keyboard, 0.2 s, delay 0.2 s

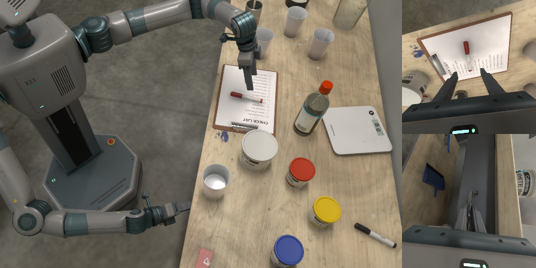R 46 1218 444, 85 34 40, 40 -91 -9, 13. L 242 973 860, 27 96 -7, 26 0 97, 70. Camera 1271, 4 85 53, 100 -4 0

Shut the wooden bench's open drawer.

R> d2 r1 x13 L> a1 r1
